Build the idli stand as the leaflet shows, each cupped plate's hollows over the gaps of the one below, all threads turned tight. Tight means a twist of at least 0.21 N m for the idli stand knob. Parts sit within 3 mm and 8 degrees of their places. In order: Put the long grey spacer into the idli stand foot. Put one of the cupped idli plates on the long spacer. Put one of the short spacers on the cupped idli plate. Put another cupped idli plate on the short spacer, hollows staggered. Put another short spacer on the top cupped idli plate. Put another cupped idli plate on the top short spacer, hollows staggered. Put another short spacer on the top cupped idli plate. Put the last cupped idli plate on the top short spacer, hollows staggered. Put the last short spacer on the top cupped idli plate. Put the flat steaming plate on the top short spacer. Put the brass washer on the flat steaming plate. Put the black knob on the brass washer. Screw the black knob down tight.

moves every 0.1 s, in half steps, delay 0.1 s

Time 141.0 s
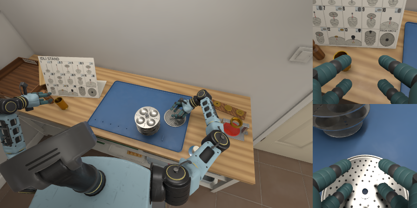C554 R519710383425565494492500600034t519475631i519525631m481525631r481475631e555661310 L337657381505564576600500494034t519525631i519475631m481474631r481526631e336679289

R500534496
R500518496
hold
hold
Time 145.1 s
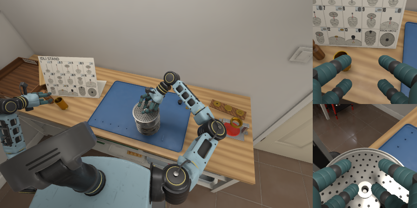C554 R474668363433566466455500589034t519475631i519525631m481516630r481484630e550651319 L337657381505565576600500494034t519525631i519475631m481474631r481526631e336679290

R501532497
R501532497
R501522497
R501512497
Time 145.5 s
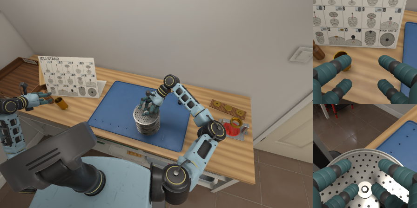C554 R474673363433566466455500589034t519475631i519525631m481516630r481484630e551653318 L337657381505565576600500494034t519525631i519475631m481474631r481526631e336679290

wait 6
R503498497
hold
hold
hold
Rm500503499r500496499
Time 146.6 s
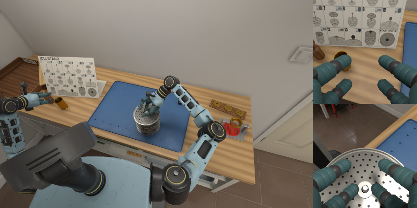C554 R474674363433566466455500589034t519475631i519525631m481516630r481484630e551653318 L337657381505565576600500494034t519525631i519475631m481474631r481526631e336679290

Rm500510499r500490499
Rm500509498
R502500499m500511499r500489499
Rm500506501r500495501
Rm500502502r500499502
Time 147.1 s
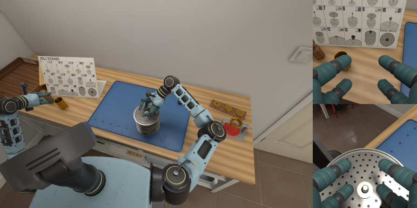C554 R474674363433566466455500589034t519475631i519525631m481526629r481474629e551653318 L337657381505564576600500494034t519525631i519475631m481474631r481526631e336679290

Rm500499502
hold
hold
hold
R515488505
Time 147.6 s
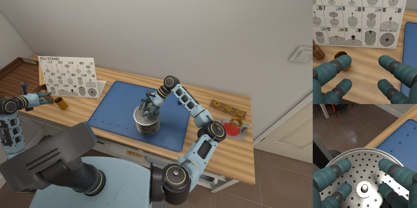C554 R474674363433566466455500589034t519475631i519525631m481526631r481474631e551653318 L337657381505564576600500494034t519525631i519475631m481474631r481526631e336679290

R530474512
R549456522
R558444527
R555442526
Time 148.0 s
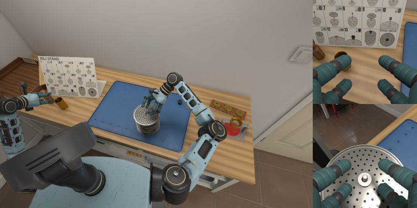C554 R480669366433566466455500589034t519475631i519525631m481526631r481474631e551652318 L337657381505564576600500494034t519525631i519475631m481474631r481526631e336679290

R544448519
R528464511
hold
hold
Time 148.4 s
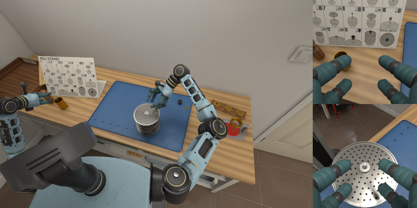C554 R487661369433566466455500589034t519475631i519525631m481526631r481474631e550647319 L337657381505564576600500494034t519525631i519475631m481474631r481526631e336680290

hold
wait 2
Rt500494502i500506502m500505502r500495502
Rt500481503i500519503m500518503r500482503
Rt500471502i500533502m500532502r500468502
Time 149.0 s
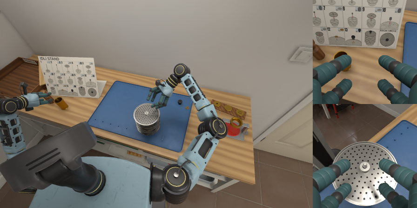C554 R487661369433566466455500589040t519472632i519528632m481528632r481472632e550647319 L337657381505565576600500494034t519525631i519475631m481474631r481526631e336679290

Rt500466499i500535499m500534499r500466499
Rt500476497i500525497m500525497r500475497
hold
hold
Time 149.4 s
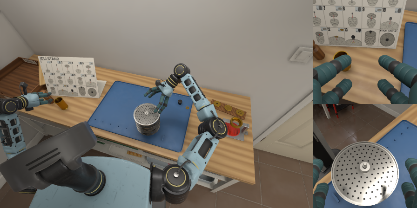C554 R487661369433566466455500589112t519435632i519564632m481564632r481436632e550647319 L337657381505564576600500494034t519525631i519475631m481474631r481526631e336679290

hold
R516512509501508497500t500505500i500495500m500494500r500505500
R534526521502518495500t500512500i500489500m500488500r500512500
R548538530502526495500t500511500i500489500m500488500
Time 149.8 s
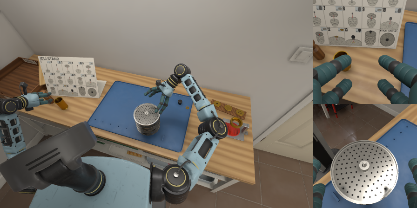C554 R488663371432567469458500591105t519440632i519560632m481560632r481440632e551648319 L337657381505564576600500494034t519525631i519475631m481474631r481526631e336679290

R554542535502530495500t500511499i500490499m500489499r500510499
R554544535502530495500t500511499i500490499m500489499r500510499
R554546535502530493500t500511496i500490498m500489495r500511497e520502479
R554548535503530492500t500513488i500489491m500487488r500512490
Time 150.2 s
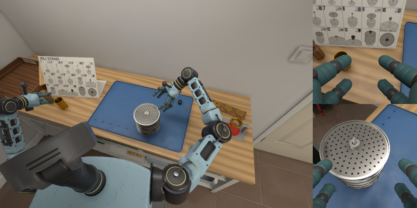C554 R496670376430569479472500596081t519453631i519549631m481548631r481451631e554649316 L337657381505564576600500494034t519525631i519475631m481474631r481526631e336679290

R554548535503530492500t500517483i500486486m500483483r500515485
R554548535502532493500t500514485i500484483m500485485r500515484
R554548535502532493500t500510489i500487486m500489488r500512487
R554548535502532493500t500503496i500490490m500496495r500509491
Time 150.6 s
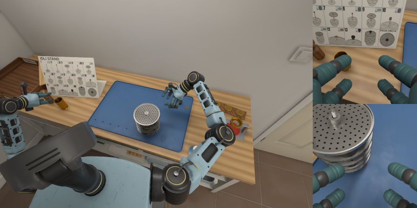C554 R505678383430571492489500599045t519471614i519532617m481530615r481468616e557650312 L337657381505564576600500494034t519525631i519475631m481474631r481526631e336679290

R554550535502530493500t500502497i500497496m500498497r500503496
R552550535502530493500t500502499i500498498m500498498r500502498
R552550535502530493500i500498499m500497499r500502499
R552552533500532494500t500506497i500491496m500491496r500509496
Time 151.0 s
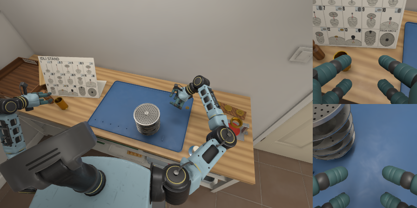C554 R514686389433574504507500600035t519475610i519526611m481526610r481474610e558651310 L337657381505564576600500494034t519525631i519475631m481474631r481526631e336679290

R552552533500532494500t500501499i500497499m500498499r500503499
R554552533499532492500t500499500i500501500m500501500r500499500
R554552533499532492500
R552552533499532492500
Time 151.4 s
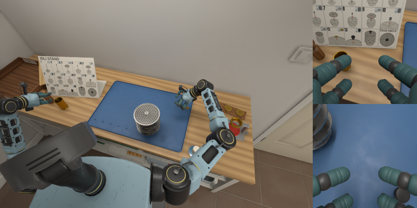C554 R524696396438577517527501596031t519476609i519524609m481523609r481477609e558654310 L337657381505564576600500494034t519525631i519475631m481474631r481526631e336679290

R552554533499530492500
R552554533500530494500m500501500
R551554532500530494500
R548552529498530494500
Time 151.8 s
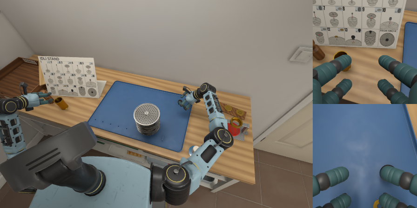C554 R532704401444579525541501591033t519476609i519525610m481524610r481476609e557655311 L337657381505564576600500494034t519525631i519475631m481474631r481526631e336679290

R543546526498528494500
R530532516
R514516509500510496500
hold
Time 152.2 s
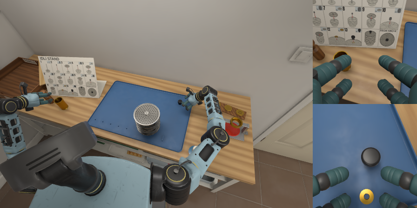C554 R539712406450581531554501584033t519476609i519525610m481525610r481476609e554657313 L337657381505565576600500494034t519525631i519475631m481474631r481526631e336679290

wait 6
R499498498
hold
hold
R499520496
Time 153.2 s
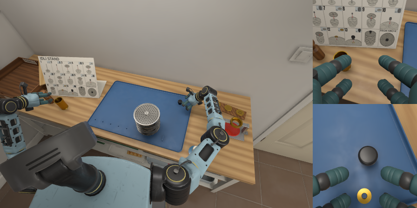C554 R539712406451581532554500584033t519476609i519525610m481525610r481476609e554657313 L337657381505564576600500494034t519525631i519475631m481474631r481526631e336679290

R500542496
R500554496
R500552496
R500534496
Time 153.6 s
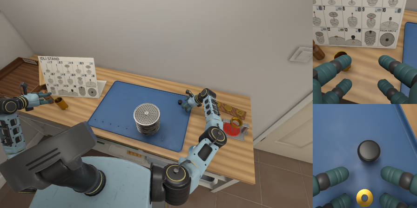C554 R539718406451581532554500584033t519476609i519525610m481525610r481476609e552659314 L337657381505565576600500494034t519525631i519475631m481474631r481526631e336679290

R500518496500500500500
R501504497
hold
hold
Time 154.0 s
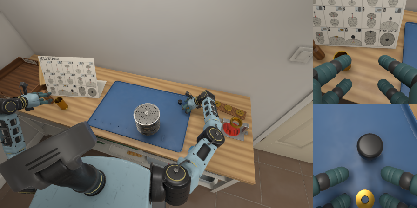C554 R539721406451581532554500584033t519476609i519525610m481525609r481476609e550661315 L337657381505564576600500494034t519525631i519475631m481474631r481526631e336679290

hold
Rt500505500i500496500m500495500r500505500
hold
Rt500505500i500495500m500495500r500505500
Rt500505500i500494500m500495500r500505500
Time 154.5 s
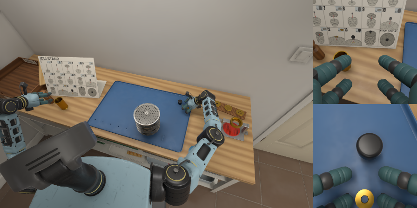C554 R539722406451581532554500584025t519480609i519521610m481520609r481480609e550661315 L337657381505564576600500494034t519525631i519475631m481474631r481526631e336679290

Rt500505500i500495500m500495500r500505500
Rt500505500i500494500m500495500r500505500
Rt500505500i500494500m500495500r500505500
Rt500505500i500495500m500495500r500505500
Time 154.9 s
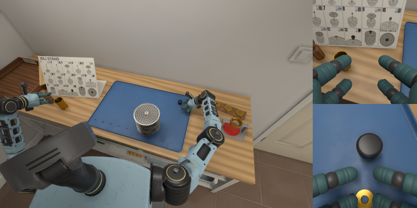C554 R539722406451581532554500584014t519486609i519515610m481516609r481484609e550661315 L337657381505564576600500494034t519525631i519475631m481474631r481526631e336679290

Rt500505500i500494500m500495500r500505500
Rt500505500i500495500m500500499r500501500
Rt500505499i500495499m500500499r500500499
Rt500505500i500495500
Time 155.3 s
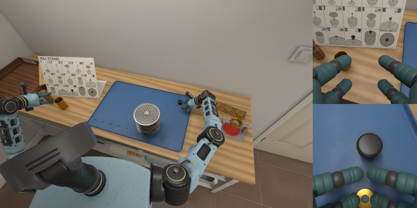C554 R539722406451581532554500584000t519492609i519509609m481514609r481486610e550661315 L337657381505564576600500494034t519525631i519475631m481474631r481526631e336679290

Rt500500499i500498498m500497498r500503498
Rt500500498i500497497m500494497r500506497
Rt500499499i500499498m500496499r500504499
Rt500501499i500499498m500495498r500505498
Rt500501500i500500499m500496498r500504498
Rt500501500
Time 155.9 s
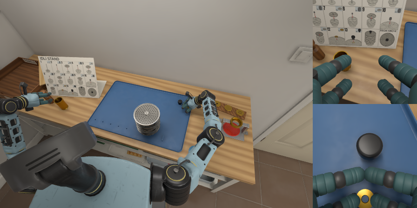C554 R539722406451581532554500584000t519493608i519507608m481514610r481486610e550661315 L337657381505564576600500494034t519525631i519475631m481474631r481526631e336679290

Rt500499500
Rt500499500
R499496498t500501499i500497498m500494496r500506496
R499474498t500503499i500496498m500493496r500507496e511482496
R493446494500498500500e522474491
R475416480500488500500t500501500i500499500m500495497r500505497
R449398464500474500500t500499500i500501500m500496498r500504498
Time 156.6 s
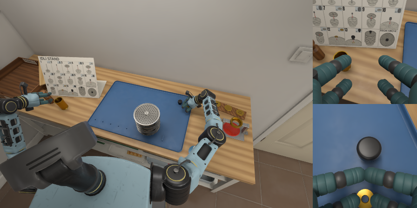C554 R539716406451581531554500584000t519494608i519506608m481514610r481486610e554658313 L337657381505565576600500494034t519525631i519475631m481474631r481526631e336679290

R424394448501462502500
R406398436501452502500
R395404429498448501500t500501499i500498499m500495497r500505497
R389408425498444501500t500502498i500496497m500493495r500507495
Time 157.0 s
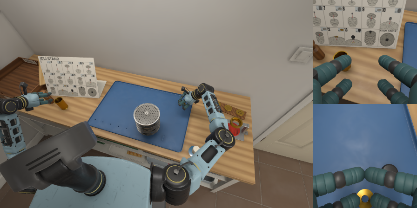C554 R526700397445581521535499594000t519493608i519507608m481514610r481486610e559653309 L337657381505564576600500494034t519525631i519475631m481474631r481526631e336679289

R388412423498442501500e498474511
R388416422499440503500t500501500i500499499m500495497r500505497
R388418422499440503500t500500501i500501501m500496498r500504498
R387420420498440501500
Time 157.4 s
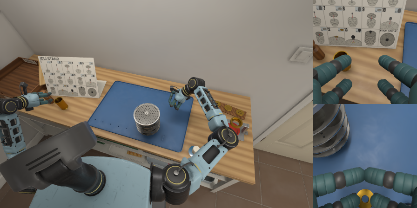C554 R507686385442581502503499600000t519493608i519506607m481514610r481486610e559649311 L337657381505565576600500494034t519525631i519475631m481474631r481526631e336679290

R387422420498440501500
R387426420498440501500t500501499i500498499m500495497r500505497
R387438420499440503500t500502498i500496497m500493495r500507495
R390450423499442503500
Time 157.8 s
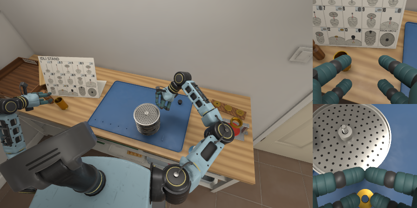C554 R488673372444581483470500596000t519493608i519507608m481514610r481486610e553647317 L337657381505565576600500494034t519525631i519475631m481474631r481526631e336679290

R405472432499450503500t500501500i500499499m500495497r500505497
R424488444500462500500t500500501i500501501m500496498r500504498e460496531
R454498464500476500500
R477500481
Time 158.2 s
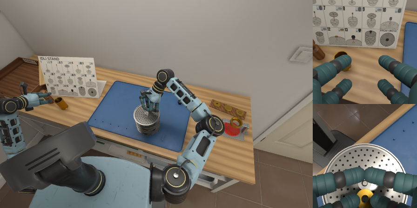C554 R474669362450581469448500585000t519493608i519507607m481514610r481486610e547647322 L337657381505565576600500494034t519525631i519475631m481474631r481526631e336679290

Rt500501499i500498499m500495497r500505497
Rt500502498i500496497m500493495r500507495
hold
Rt500501500i500499499m500495497r500505497
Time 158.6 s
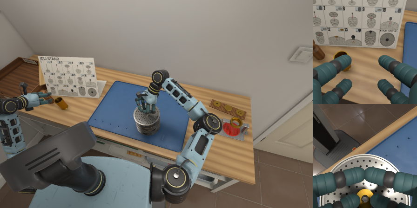C554 R471669360452581467443500582000t519493608i519506607m481514610r481486610e546646323 L337657381505565576600500494034t519525631i519475631m481474631r481526631e336679290

Rt500500501i500500501m500496498r500504498
hold
R503500497
Rt500500499i500500499
Rt500502498i500497497m500494496r500506496
R504500499i500496496m500493495r500507495
Ri500496497
Rt500499500i500500501m500496498r500504497
Ri500501501
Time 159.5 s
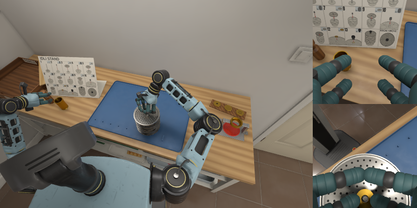C554 R471669360452581467443500582000t519493608i519506607m481514610r481486610e546646323 L337657381505565576600500494034t519525631i519475631m481474631r481526631e336679290

R501504497
R504512499t500501500
R504518500t500502499i500497498m500494496r500506496
R504522500t500503498i500496497m500493495r500507495
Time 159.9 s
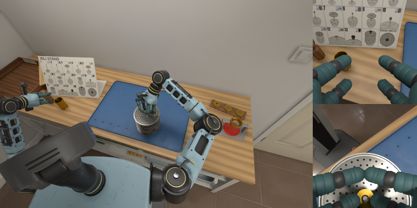C554 R471670360452581467443500582000t519493608i519507608m481514610r481487610e546647323 L337657381505564576600500494034t519525631i519475631m481474631r481526631e336679290

R502524499
R502526499t500500501i500501500m500496498r500503498
R501524497t500500501
hold
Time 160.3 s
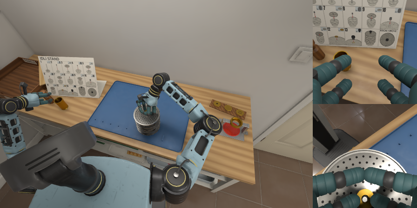C554 R472675361452581467443500582000t519493608i519507608m481514610r481486610e546649322 L337657381505565576600500494034t519525631i519475631m481474631r481526631e336679290

Ri500499500
Rt500501498i500497498m500494496r500506496
Rt500502498i500496497m500493495r500507495
hold
Rt500501500i500499500m500495497r500505497
Rt500495501i500504501m500499498r500501498
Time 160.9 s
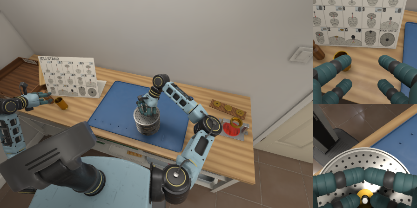C554 R471676361452581467443500582000t519493608i519506607m481514610r481486610e546649322 L337657381505565576600500494034t519525631i519475631m481474631r481526631e336679290

Rt500487503i500513503m500507500r500493500
Rt500483503i500519503m500512501r500488501
Rt500485502r500488502
Rm500508501
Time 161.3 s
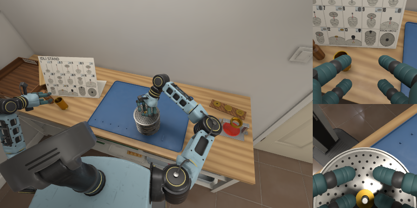C554 R471676361452581467443500582028t519478611i519522610m481523610r481478610e546649322 L337657381505564576600500494034t519525631i519475631m481474631r481526631e336679290

R504496499
R510482503i500502500
R520466512
R537452522
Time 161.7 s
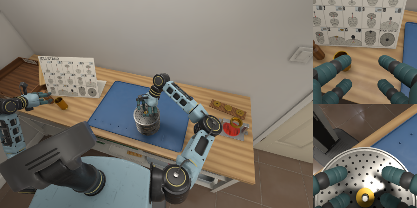C554 R472674361452581467443500582036t519474611i519526611m481526611r481474611e546649322 L337657381505564576600500494034t519525631i519475631m481474631r481526631e336679290

R551448532
R554454535
R548464530
R533478519
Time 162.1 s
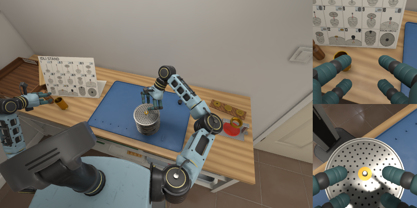C554 R480666366451581467443500582036t519474611i519526611m481526611r481474611e546645323 L337657381505564576600500494034t519525631i519475631m481474631r481526631e336679289

hold
hold
R504498499
hold
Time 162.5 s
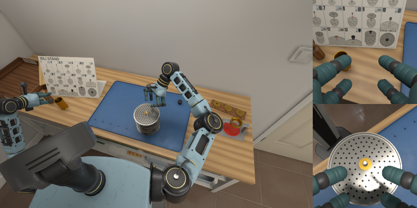C554 R483665368452581467443500582036t519474611i519526611m481526611r481474611e546644323 L337657381505564576600500494034t519525631i519475631m481474631r481526631e336679289

hold
Rt500498502i500502502m500502502r500498502
Rt500490511i500511511m500510511r500489511
Rt500477518i500525519m500525519r500475519
Rt500469517i500533518m500533518r500467518
Rt500474510i500528511m500529511r500471511
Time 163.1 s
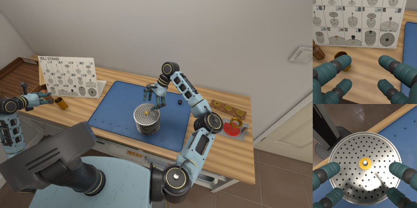C554 R483665368452581467443500582068t519457626i519542625m481542625r481458625e546644323 L337657381505564576600500494034t519525631i519475631m481474631r481526631e336679289

Rm500518503r500482503
Rt500492500i500509500r500491500
hold
Rm500501500
R509504507498506501500t500511500i500488500m500488500r500512500
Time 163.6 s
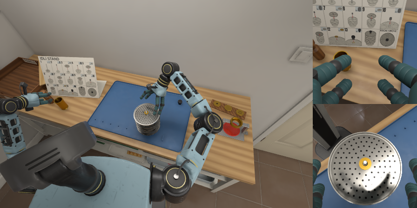C554 R483665368452581467443500582112t519435631i519565631m481565631r481434631e546644323 L337657381505564576600500494034t519525631i519475631m481474631r481526631e336679289

R525514520499518503500i500488500m500488500
R540524536498530505500t500510499i500489499m500489499
R553534548498540507500t500510499i500490499m500490499r500509499
R560540554497544508500t500511500i500489500m500489500r500510500e526508479
